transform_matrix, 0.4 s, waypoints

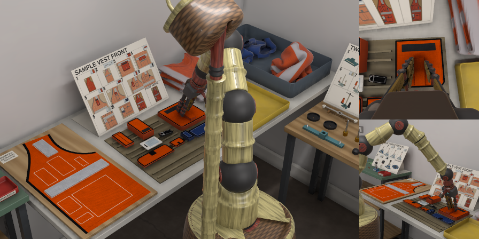R 620 -317 56, 42 0 -91, -1 -100 0, 31. Base. Camera -856 1086 1450, 60 -55 -58, -68 -74 1
matrix: 0.907 -0.007 0.420 0.620 -0.008 -1.000 -0.001 -0.317 0.420 -0.003 -0.907 0.056; gripper: 0.031
base: 0.000 0.000 0.000

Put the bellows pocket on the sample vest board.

matrix: 0.908 -0.007 0.420 0.615 -0.004 -1.000 -0.009 -0.301 0.420 0.007 -0.908 0.088; gripper: 0.019
